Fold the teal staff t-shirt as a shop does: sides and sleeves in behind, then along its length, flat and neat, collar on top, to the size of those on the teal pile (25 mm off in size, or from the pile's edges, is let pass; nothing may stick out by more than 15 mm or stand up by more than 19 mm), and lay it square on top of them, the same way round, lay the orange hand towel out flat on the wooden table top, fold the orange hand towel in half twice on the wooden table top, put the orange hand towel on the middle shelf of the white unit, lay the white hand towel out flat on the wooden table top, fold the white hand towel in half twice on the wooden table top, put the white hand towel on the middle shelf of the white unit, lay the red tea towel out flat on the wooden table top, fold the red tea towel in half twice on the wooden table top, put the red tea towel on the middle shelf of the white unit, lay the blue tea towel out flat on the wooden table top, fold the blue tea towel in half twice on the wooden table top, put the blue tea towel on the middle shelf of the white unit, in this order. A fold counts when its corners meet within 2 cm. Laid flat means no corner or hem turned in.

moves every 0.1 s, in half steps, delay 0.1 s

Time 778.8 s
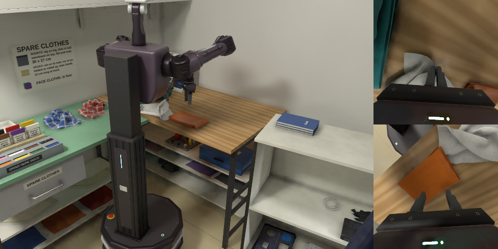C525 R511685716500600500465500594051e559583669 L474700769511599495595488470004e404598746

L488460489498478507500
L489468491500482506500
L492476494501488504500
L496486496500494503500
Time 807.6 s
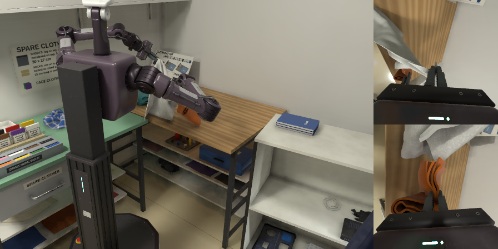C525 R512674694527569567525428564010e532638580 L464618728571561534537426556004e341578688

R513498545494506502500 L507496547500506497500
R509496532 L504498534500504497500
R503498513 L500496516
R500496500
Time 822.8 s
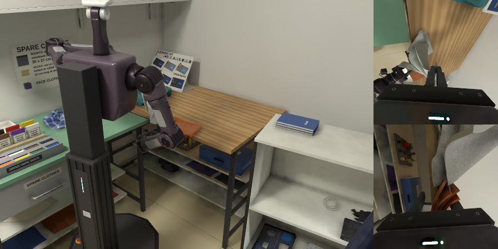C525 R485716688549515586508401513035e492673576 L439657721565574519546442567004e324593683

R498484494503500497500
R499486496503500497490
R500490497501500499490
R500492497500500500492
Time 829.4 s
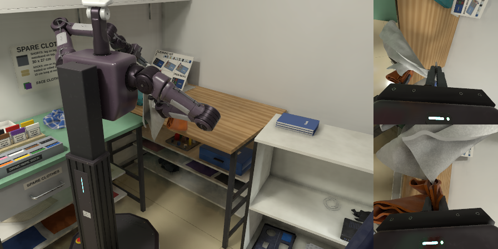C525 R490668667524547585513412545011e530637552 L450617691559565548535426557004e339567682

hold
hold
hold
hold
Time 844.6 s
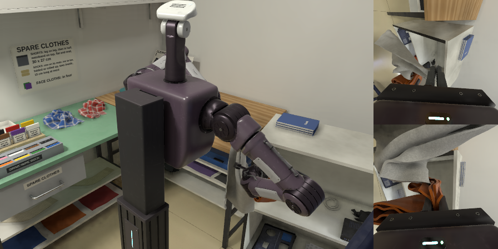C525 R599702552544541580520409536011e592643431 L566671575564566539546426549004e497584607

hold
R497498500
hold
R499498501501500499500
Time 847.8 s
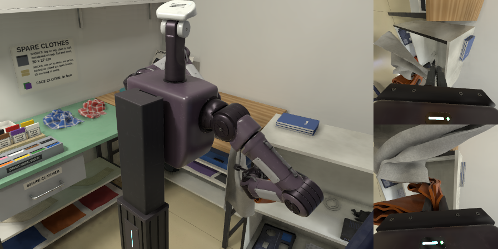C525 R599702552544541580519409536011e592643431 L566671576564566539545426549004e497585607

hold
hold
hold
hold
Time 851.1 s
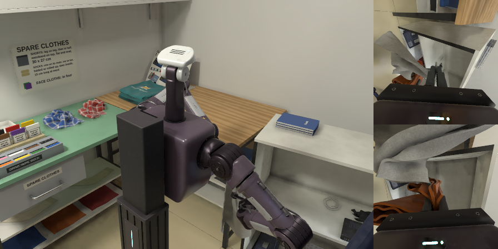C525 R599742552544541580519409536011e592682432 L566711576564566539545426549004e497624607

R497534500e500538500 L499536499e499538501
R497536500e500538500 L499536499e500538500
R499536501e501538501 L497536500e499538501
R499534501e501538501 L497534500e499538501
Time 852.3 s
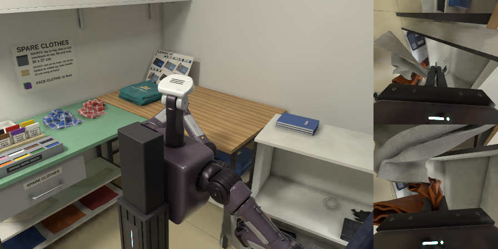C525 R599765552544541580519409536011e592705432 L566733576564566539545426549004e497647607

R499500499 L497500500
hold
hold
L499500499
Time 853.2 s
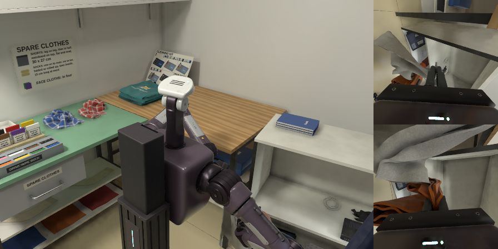C525 R601764554544541580519409536011e595705434 L568733577565565540545425549004e500647609

B539494501
B546493501
B550492501
B551492501
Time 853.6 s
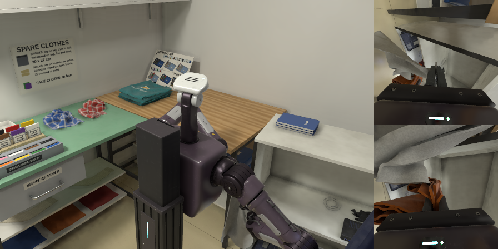C525 R617765567544541580519409536011e610705446 L584734591564566540545426550004e514647621

B550492501
B546492501
B540493501
B531495501
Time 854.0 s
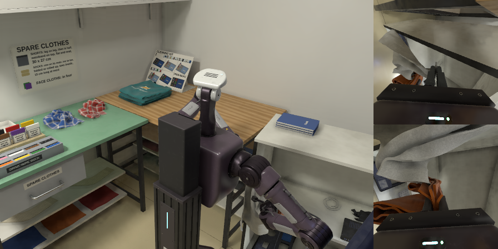C525 R633765580543541580519409536011e627705459 L600734604564566540545426550004e530647634

B521497501
B509499500
hold
hold
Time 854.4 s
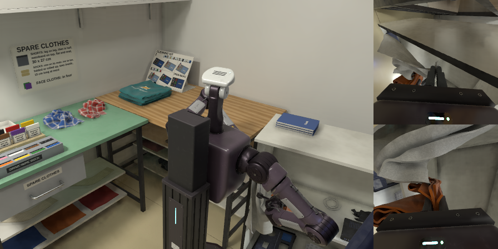C525 R637765583543541580519409536011e631705463 L604733607564565540545426550004e535647638

hold
hold
hold
hold
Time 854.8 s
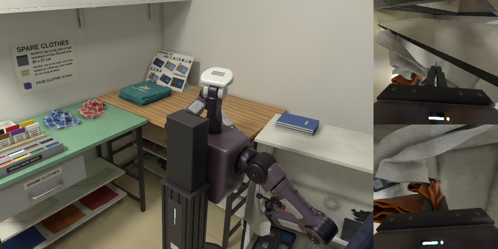C525 R637765584543541580519409536011e631705463 L604734607564566540545426550004e534647638

hold
hold
hold
hold
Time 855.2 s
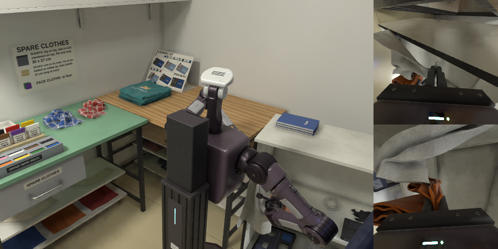C525 R637765584543541580519409536011e631705463 L604734607564566540545426550004e535647638

hold
hold
hold
hold
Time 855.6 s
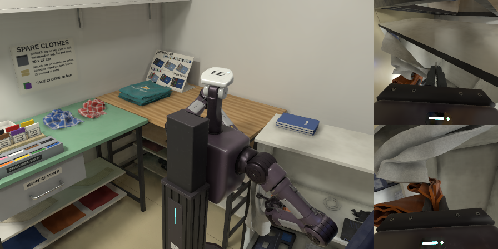C525 R637765584543541580519409536011e631705463 L604734607564566540545426550004e535647638

hold
hold
hold
hold
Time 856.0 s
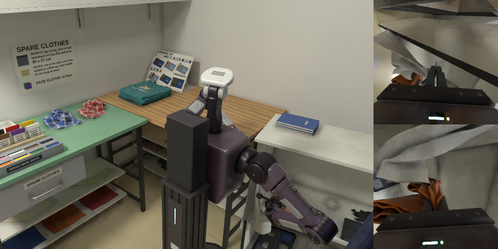C525 R637765584543541580519409536011e631705463 L604734607564566540545426550004e535647638

hold
hold
hold
hold
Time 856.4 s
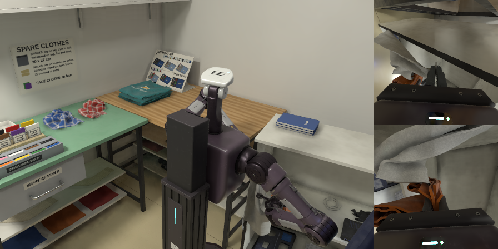C525 R637765584543541580519409536011e631705463 L604734607564566540545426550004e535647638

hold
hold
hold
hold
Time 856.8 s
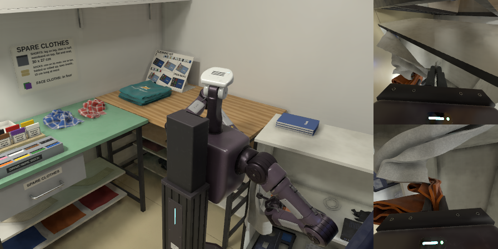C525 R637765584543541580519409536011e631705463 L604734607564566540545426550004e535647638

hold
hold
hold
hold
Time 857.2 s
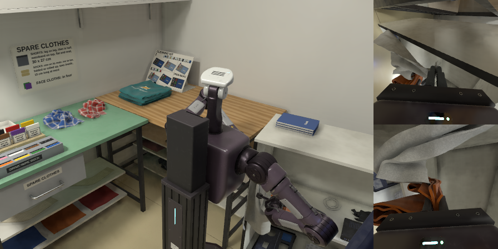C525 R637765584543541580519409536011e631705463 L604734607564566540545426550004e535647638

hold
hold
hold
hold
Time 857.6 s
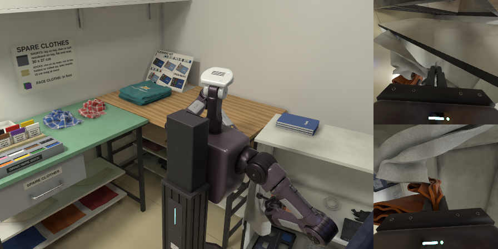C525 R637765584543541580519409536011e631705463 L604734607564566540545426550004e535647638

hold
hold
hold
hold
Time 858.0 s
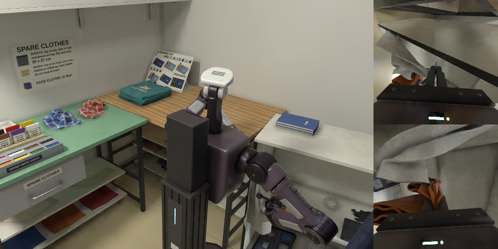C525 R637765584543541580519409536011e631705463 L604734607564566540545426550004e535647638

hold
hold
hold
hold
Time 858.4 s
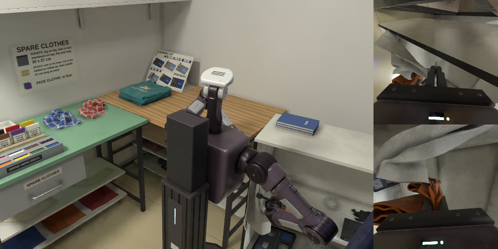C525 R637765584543541580519409536011e631705463 L604734607564566540545426550004e535647638

hold
hold
hold
hold
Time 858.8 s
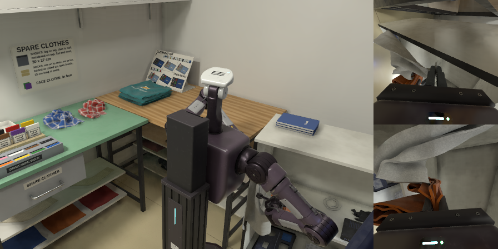C525 R637765584543541580519409536011e631705463 L604734607564566540545426550004e535647638

hold
hold
hold
hold
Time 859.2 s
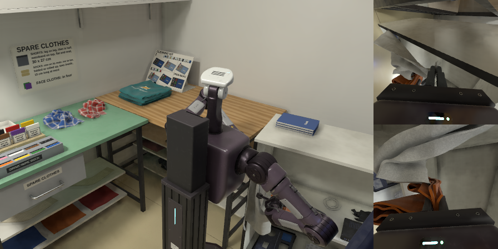C525 R637765584543541580519409536011e631705463 L604734607564566540545426550004e535647638

hold
R510492499501498499500 L504492496
R524484500506498498500 L512484492501500499500
R540476500509496498500 L519478488503498497500
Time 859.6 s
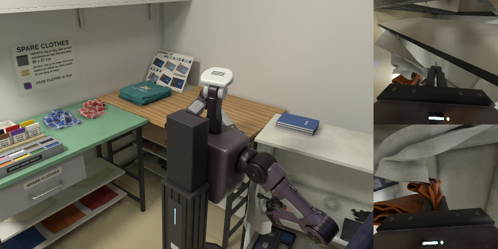C525 R641763584543538582518408534011e632703462 L606732606564565540545425549004e536647637

R550472499510494496500 L524474484504498496500e532474469
R554472498512494495500 L525472486504498496500e534458460
R555474499513494494500 L525474486504498496500e529458461
R555480502512494495500 L526480487504500496500e526466460
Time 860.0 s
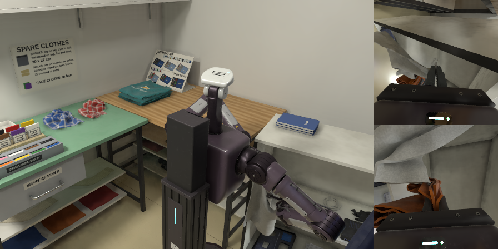C525 R652758583540531586513405528011e635697461 L611727603565562543542423548004e543640629

R554486503510494494500 L526486487504500496500e523480469
R555488505510496494500 L526490487e520498480
R556494506509498495500 L525494489e518504484
R555498508507500496500 L525498489500500497500
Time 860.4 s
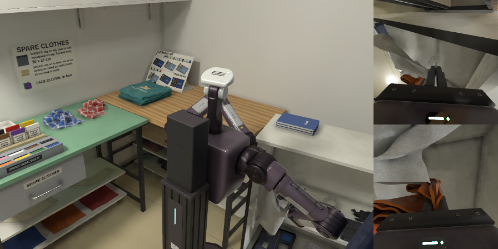C525 R664756584538524589509403522011e636695462 L618725601566561544541422546004e547637624

R555498508506500498500 L525498489
R556498506506500498500 L525498489501500499500
R558498508506500498500 L525498489
R555502510506500498500 L526498490
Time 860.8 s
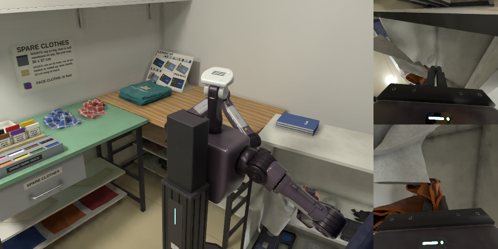C525 R677757586538520590508402518011e637698465 L624725598566560545541421546004e551639621

R556502512506500498500 L525498492
R557504513506500498500 L525498492
R556504512506500498500 L525496492
R543506510504500496500 L519496494
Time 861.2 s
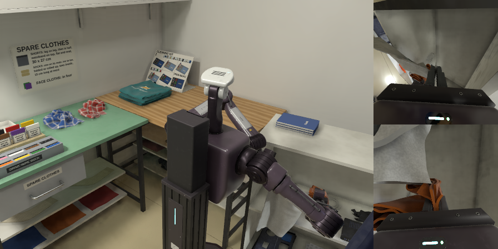C525 R692759589538515591507401514011e637702470 L631725596566560545540421546004e553640618

R531502508 L512498495
R517500504 L504498496
hold
hold
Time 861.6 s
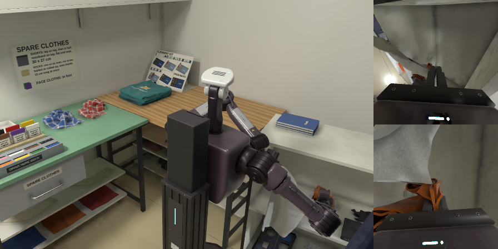C525 R695759590539515591506401514011e638704473 L632725596566560544541421546004e554641618

hold
R497498500
R497498500504500499500
hold
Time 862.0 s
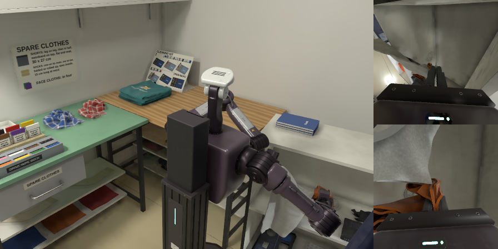C525 R695759590539514591506401513011e637704473 L632725596566560544541421546004e554641618

hold
hold
hold
hold
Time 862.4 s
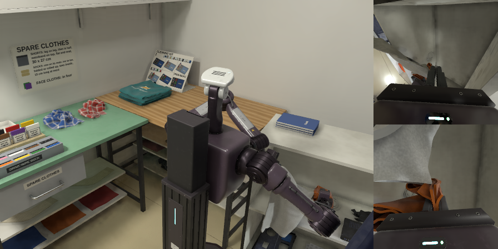C525 R695759590539514591506401512011e637704473 L632725596566560544541421546004e554641618

hold
hold
hold
hold
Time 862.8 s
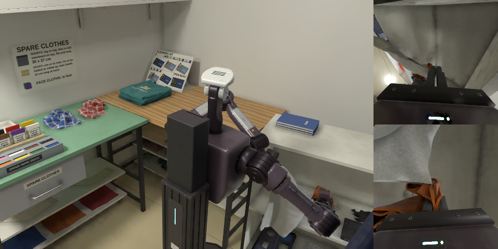C525 R695759590539514591506401512011e637704473 L632725596566560544541421546004e554641618

hold
hold
hold
hold
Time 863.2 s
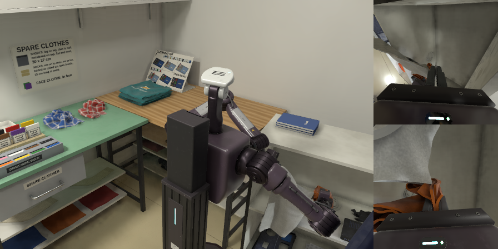C525 R695759590539514591506401512011e637704473 L632725596566560544541421546004e554641618

hold
hold
hold
hold
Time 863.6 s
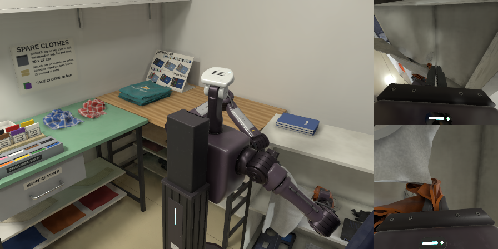C525 R695759590539514591506401512011e637704473 L632725596566560544541421546004e554641618

hold
hold
hold
hold
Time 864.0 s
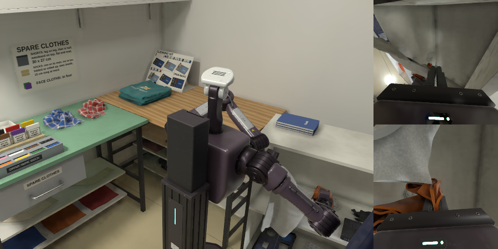C525 R695759590539514591506401512011e637704473 L632725596566560544541421546004e554641618

hold
hold
hold
hold
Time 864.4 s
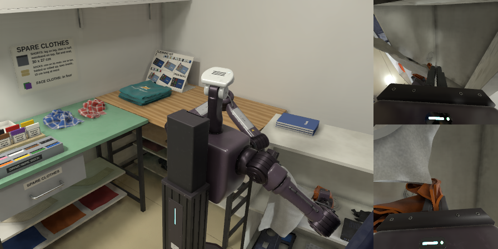C525 R695759590539514591506401512011e637704473 L632725596566560544541421546004e554641618

hold
hold
hold
hold
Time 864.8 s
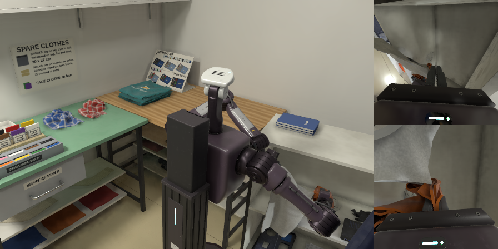C525 R695759590539514591506401512011e637704473 L632725596566560544541421546004e554641618

hold
hold
hold
hold
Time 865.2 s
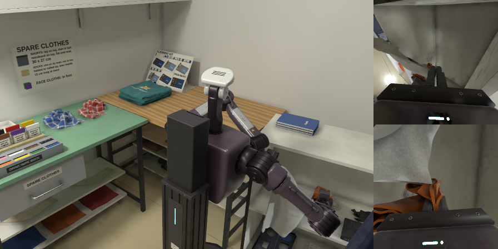C525 R695759590539514591506401512011e637704473 L632725596566560544541421546004e554641618

hold
hold
hold
hold
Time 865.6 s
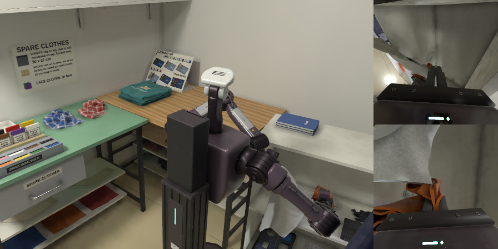C525 R695759590539514591506401512011e637704473 L632725596566560544541421546004e554641618

hold
hold
hold
hold
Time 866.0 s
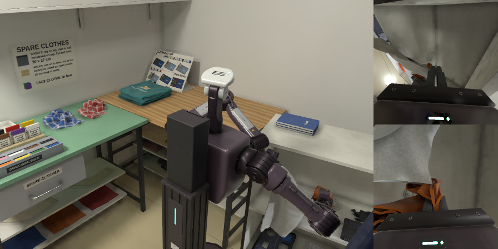C525 R695759590539514591506401512011e637704473 L632725596566560544541421546004e554641618

hold
hold
R496504501 L496502501
R491514502 L494506502
R487524503 L491510502e501502499
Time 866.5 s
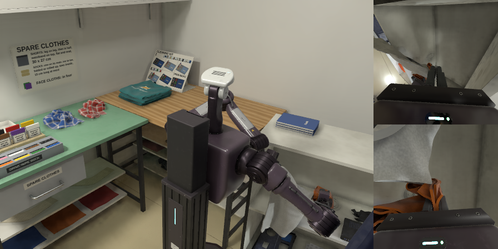C525 R694761590539514591506401513011e637706474 L632726596566560544541421546004e554641618

R483530505503500497500 L489512502e501502499
R478530506 L487512503
R477528507503502497500 L486512505
R474526507 L484510503
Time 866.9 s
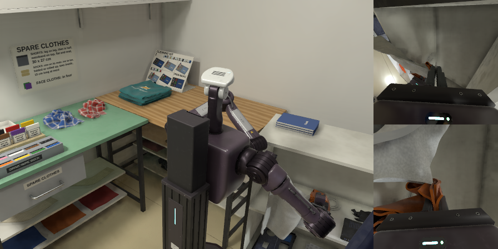C525 R690768592539512591505401511011e634711477 L629729597566560545540421546004e554642618

R470526508 L484508503
R470522508 L484506503
R467520511 L484506503
R465520512 L483506505
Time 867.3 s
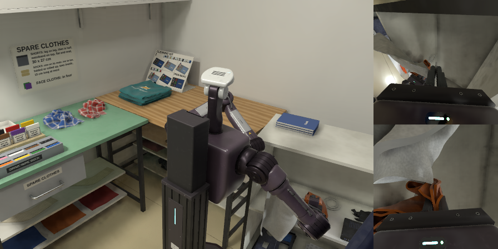C525 R683775594539512591505401511011e632715479 L626731598566560544541421546004e553643619

R465518512 L483506505
R465518512 L483508505
R467520511 L481508503
R467522511 L483510502
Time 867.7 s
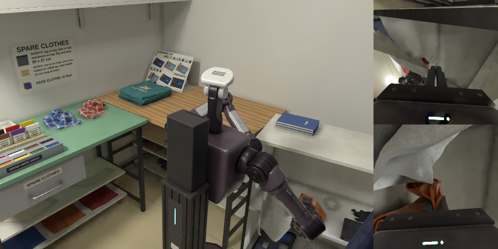C525 R676780597539512591505401511011e628719481 L623733599567560544540421546004e552643621

R468524509 L486510502500500500500
R470526511500500500500 L486512502499500501500
R471526510 L484514500
R471524510500500500500 L484516500e501502499
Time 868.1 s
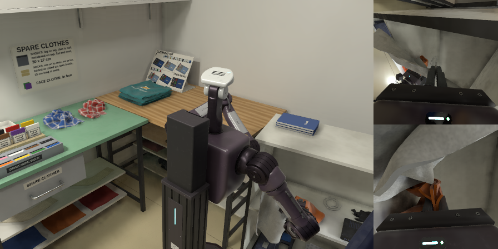C525 R669786599539513591505401512011e625723485 L620737599566561544541422547004e552645622

R471524510 L486516499499500501500
R474526510 L486518499
R471528510500500500500 L486520499499500501500
R471526510 L485520498
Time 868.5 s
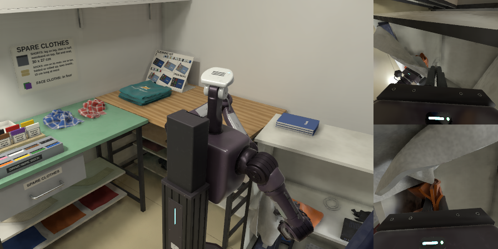C525 R664792601539513591505401512011e621726489 L617740599565562543542423548004e553646622

R472524511499500501500 L485518498
R472524511 L486518496
R471526512497500500500 L488522495
R470526511497500500500 L486524494
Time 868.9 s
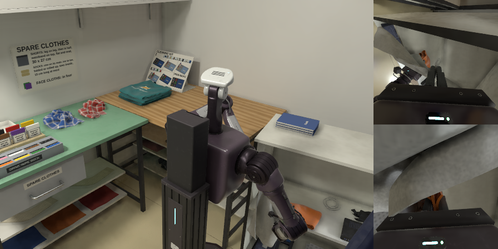C525 R658798604539516591506401514011e617730493 L614746598565562543542423548004e554650622

R471524512499500501500 L485522495
R477518510499500501500 L488516495
R483512507 L492512497
R491506502
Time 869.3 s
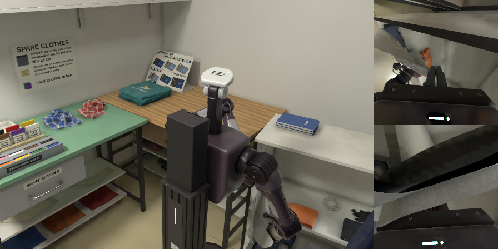C525 R654802606539517591507401515011e613732496 L613750598565562543542423548004e555653621

hold
L497498500
hold
hold
